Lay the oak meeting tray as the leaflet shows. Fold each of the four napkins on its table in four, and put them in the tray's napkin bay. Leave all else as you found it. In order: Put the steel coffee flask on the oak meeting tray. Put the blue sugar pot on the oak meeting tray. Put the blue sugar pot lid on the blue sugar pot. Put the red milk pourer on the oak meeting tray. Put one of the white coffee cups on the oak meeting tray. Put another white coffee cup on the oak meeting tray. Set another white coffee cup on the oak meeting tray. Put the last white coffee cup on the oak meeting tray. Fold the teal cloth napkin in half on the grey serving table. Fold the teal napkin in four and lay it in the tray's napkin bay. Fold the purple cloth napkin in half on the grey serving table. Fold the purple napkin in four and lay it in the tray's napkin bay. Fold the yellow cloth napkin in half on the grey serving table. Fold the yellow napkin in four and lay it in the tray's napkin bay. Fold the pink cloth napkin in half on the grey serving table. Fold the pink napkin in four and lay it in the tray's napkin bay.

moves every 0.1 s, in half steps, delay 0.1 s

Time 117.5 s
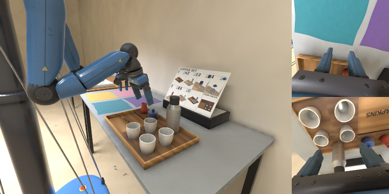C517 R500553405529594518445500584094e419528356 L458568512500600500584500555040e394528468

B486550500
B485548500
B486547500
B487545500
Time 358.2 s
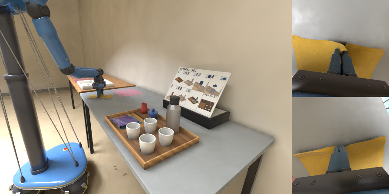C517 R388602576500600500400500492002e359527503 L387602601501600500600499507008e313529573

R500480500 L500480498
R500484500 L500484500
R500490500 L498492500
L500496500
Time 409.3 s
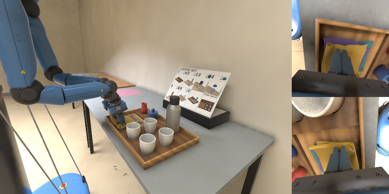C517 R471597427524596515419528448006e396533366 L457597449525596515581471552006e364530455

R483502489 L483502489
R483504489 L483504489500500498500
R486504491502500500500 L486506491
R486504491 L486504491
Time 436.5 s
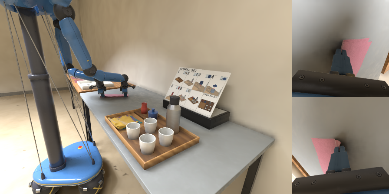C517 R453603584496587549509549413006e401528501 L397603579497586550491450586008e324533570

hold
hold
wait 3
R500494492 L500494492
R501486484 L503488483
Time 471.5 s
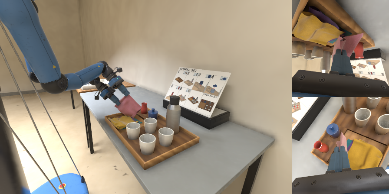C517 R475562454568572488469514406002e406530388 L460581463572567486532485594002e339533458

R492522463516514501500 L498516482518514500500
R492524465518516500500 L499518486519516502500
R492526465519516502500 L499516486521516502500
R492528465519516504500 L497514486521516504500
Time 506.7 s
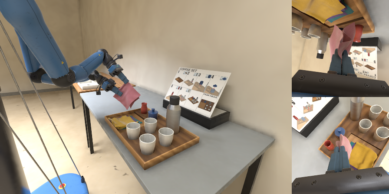C517 R474543466568572485479500402002e409525402 L464564468584552482521499598006e338533458

hold
hold
hold
L500500500500500500520
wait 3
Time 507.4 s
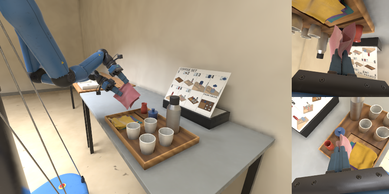C517 R474543466568572485479500402002e409525402 L464564468584552482521499598013e338533458

hold
hold
L496496501500500500504
L488492503
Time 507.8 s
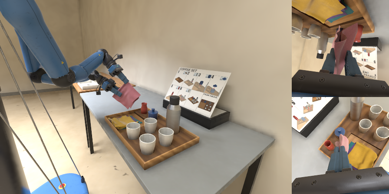C517 R474543466568572485479500402002e409525402 L464564468584552482521499598031e338533458

L478486505
L468480505
L463476508
L460476513500502500500
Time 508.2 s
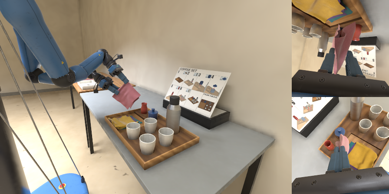C517 R474543466568572485479500402002e409525402 L459561469584552482521499598030e334533457

L459478521500506500500
L462480531500510500500
L462484543500514500500
L460488560500520500500
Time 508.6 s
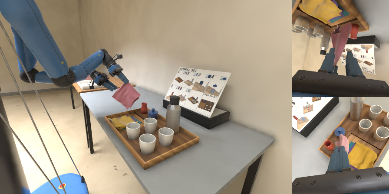C517 R474543466568572485479500402002e409525402 L449556476582552476528499596030e330532453

L460488570500524500500
L459488574502526500500
L458490572502526500500
L460490570500526502500
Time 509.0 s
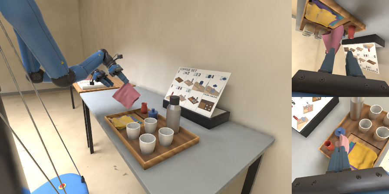C517 R474543466568572485479500402002e409525402 L440553490577552463544498590030e336533456

L464492563500522502500
L471492553500518502500
L478494540500514500500
L484496528500510500500
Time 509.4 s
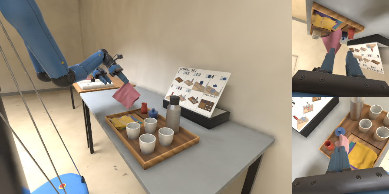C517 R474543466568572485479500402002e409525402 L432551503570552451558499581030e346532467

L491498516500506502500
L495498507
hold
hold
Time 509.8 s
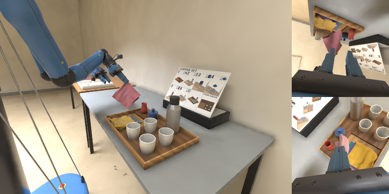C517 R474543466568572485479500402002e409525402 L431551506568552449561499580030e347532470

hold
hold
R505500505
R510502510500502500500
R516504515500506500500
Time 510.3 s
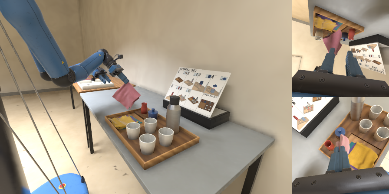C517 R474544466568572485478500402002e409525403 L431551506568552449560499580030e347532470

R518508519500506500500
R519512521500504500500
R517516521500504500500
R512522518
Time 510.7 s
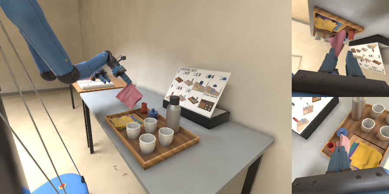C517 R479546471567572481474500404002e413521409 L431551506568552449560499580030e347532470

R507526515
R503532512
R500534510
R499532504
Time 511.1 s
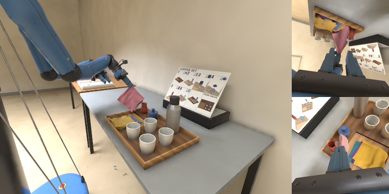C517 R480553474567572481474500404002e413520410 L431551506568552449560499580030e347532470

R500526500502500500500
R500520498504498499500
R499514494
R497508488503500497500
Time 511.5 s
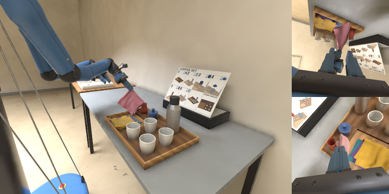C517 R480558474567572483474501403002e413521409 L431551506568552449560499580030e347532470

R496504482507500496500
R495502478509500496500
R495502475509500496500
R494504473509500496500
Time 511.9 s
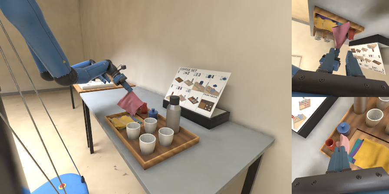C517 R479559470569571487474507404002e411524404 L431551506568552449560499580030e347532470

R493506469511500496500
R493506469511500496500
R493508467511500496500
R493510467513500495500
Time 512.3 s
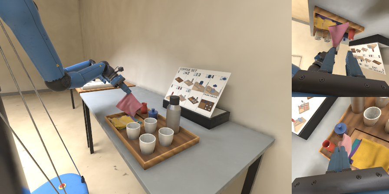C517 R477561462571570494475517405002e407529392 L431551506568552449560499580030e347532470

R493510467513500495500
R492512465512500497500
R492514465512500497500
R493516467511500496500
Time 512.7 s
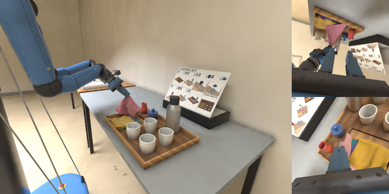C517 R476564455573568500475527407002e403532381 L431551506568552449560499580030e347532470

R493518467509500496500
R493518469510500498500
R494516471512500497500
R494518471510500498500
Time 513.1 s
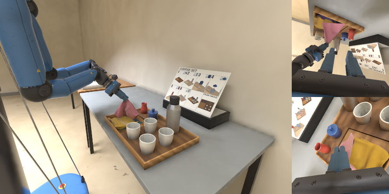C517 R474567448575566505476534409002e400533373 L431551506568552449560499580030e347532470

R494518473509500496500
R495516477509500496500
R496516480510500498500
R496514482508500498500
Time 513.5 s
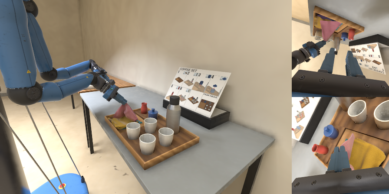C517 R473571442576564510476542412002e396533363 L431551506568552449560499580030e347532470

R497510486508500498500
R498506492
hold
hold
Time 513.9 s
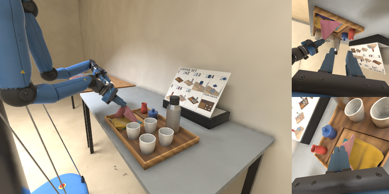C517 R473573440577563512477545414002e394532361 L431551506568552449560499580030e347532470

hold
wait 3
R500500498509498496500
R500498498517498494500
R499498496523498495500
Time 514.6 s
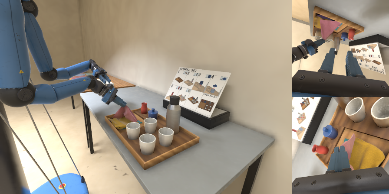C517 R473573440578561517478551417002e393532358 L431551506568552449560499580030e347532470

R497498497527498494500
R499500494529496492500
R499498494529496492500
R499500494529498492500
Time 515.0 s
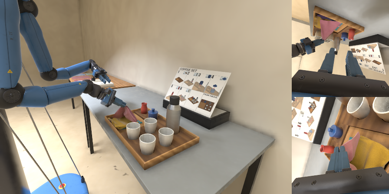C517 R473573439580551531483569429002e389531351 L431551506568552449560499580030e347532470

R499500494527498492500
R498502492525498495500
R498504492525498495500
R498508490523498495500
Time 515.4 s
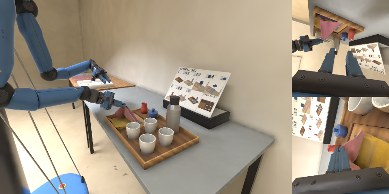C517 R472573438582540541488582444002e385530347 L431551506568552449560499580030e347532470

R498508490522498495500
R497508488518500496500
R498508490516500497500
R498508492512500497500
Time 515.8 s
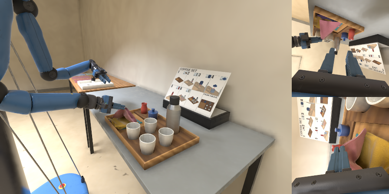C517 R472575435583532547491589456002e383529345 L431551506568552449560499580030e347532470

R498508492510500498500
hold
hold
hold
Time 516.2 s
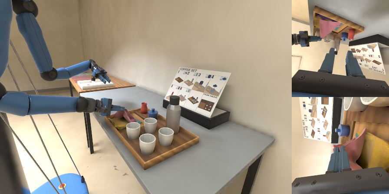C517 R472576434583529548491591460002e382529344 L431551506568552449560499580030e347532470

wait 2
R499494504492500502500
R500488508482500504500
R500484510477500505500
R501482512475500505500
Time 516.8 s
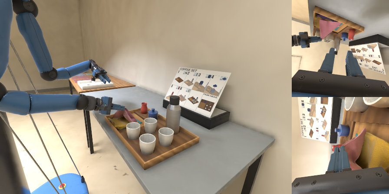C517 R471575435582533546490588454002e383529345 L431551506568552449560499580030e347532470

R501480514473500506500
R501480516471500506500
R502480518469500507500
R500476520469500507500
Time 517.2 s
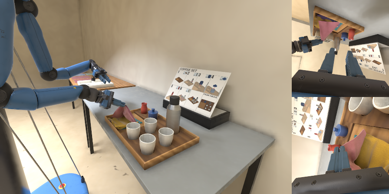C517 R472571439580547536486575435002e388530349 L431551506568552449560499580030e347532470

R500476520469500507500
R500476520471500506500
R502474520471500506500 L503500495
R501472522473500506500 L504500491500498500500
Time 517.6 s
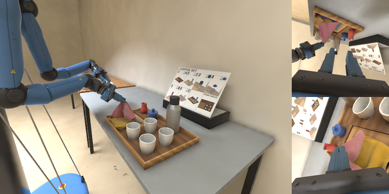C517 R472565443578558524482557420002e393532358 L431551506568552449560499580030e347532470

R501474524475500505500 L505500487500496502500
R501474524475500505500 L507500484502494502503
R501472524475500505500 L510502479503492503500
R501472524477500505500 L511502473501490504505
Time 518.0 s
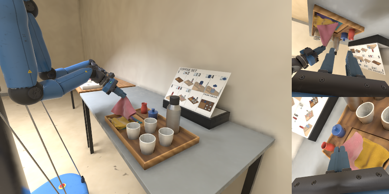C517 R472559449575565512481539410002e399533370 L433551502569554452558499582030e345532466

R501474524477500505500 L514500468501488504500
R501474524478500505500 L515502466503486505508
R503474526481500506500 L519502463503486505500
R503476524481500506500 L520502459501486506511
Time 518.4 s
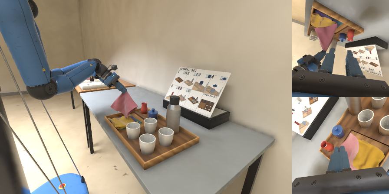C517 R472554454572569500479522405002e403531383 L436552495571557460549500587031e341533460

R503476524482500504500 L517502457501484506500
R501476524484500503500 L518502459503484505503
R501478524487500505500 L518500459503484505500
R503480522488500503500 L518500459503484505500
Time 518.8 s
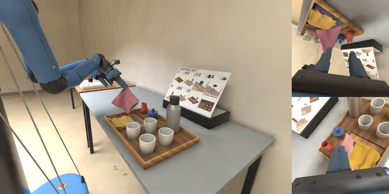C517 R473549459570571492479510403002e406529391 L440552487573561468540500592044e337533456

R502480520490500502500 L516502462501486504500
R502482518492500502500 L515502464501488504504
R501484516495500503500 L514500468503488503500
R501488514497500503500 L513500473503490503500
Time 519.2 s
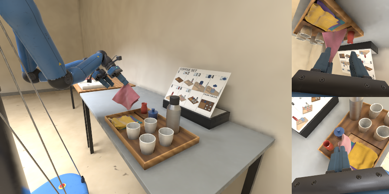C517 R473545464569571486479501402002e409526401 L444553478573565478529500596048e332532454

R500492508 L509500478501492504500
L508500482500494502500
L505500487500496502500
L504500489500496502500
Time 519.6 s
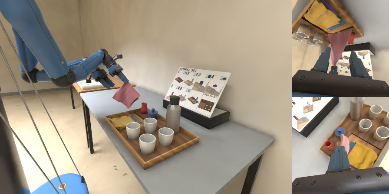C517 R473543466568572485479500402002e409525402 L446553474573566483523499597048e331532455

hold
hold
hold
hold
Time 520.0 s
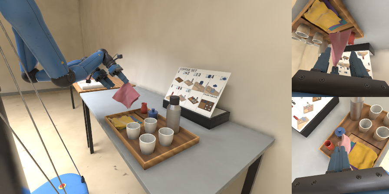C517 R473543466568572485479500402002e409525402 L447553472573567485521499598048e331532455

hold
hold
hold
hold
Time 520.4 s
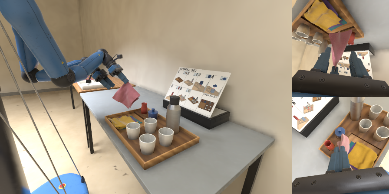C517 R473543466568572485479500402002e409525402 L447553472573567485521499598048e331532455

hold
hold
R500500500498502500500 L502500498
R502500500498506500500 L503502497502498498500
R502500500500508500500 L505504497501496494500
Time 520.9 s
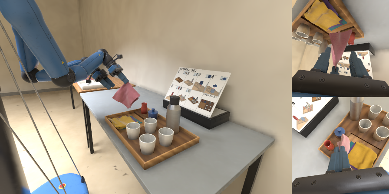C517 R474543466568572484478499403002e409525402 L447553472573567485521499598048e331532455

R502500500500510498500 L507506496500496492497
R502502500500514498500 L509508494502496491500
R502502502500518500500 L513508493502494489494
R504502501500522500500 L515510493501494487500
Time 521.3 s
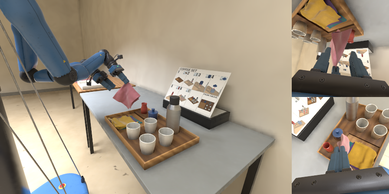C517 R474544466566571478469500405002e410524405 L449555471577562488518497598048e329532455

R504500501500522500500 L514510491503492487494
R502502502500520502500 L512510491504492489500
R502502500500518502500 L512510491504494489500
R502500500500516500500 L511506494502496489500
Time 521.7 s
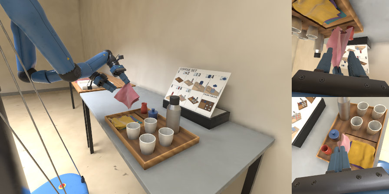C517 R475544466562572468454500411002e413520411 L452557470583555494512493599040e326532455

R502500500500514500500 L507504494500496492500
R500500502500510500500 L505504497501496494500
R500500500500506500500 L503504497501498496497
R500500500
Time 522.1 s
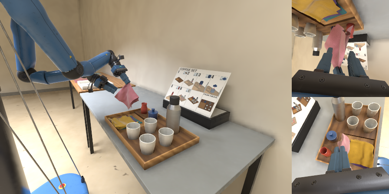C517 R475545466558572462445500416002e414518415 L454559468587550497508491599040e324532455

hold
hold
hold
hold
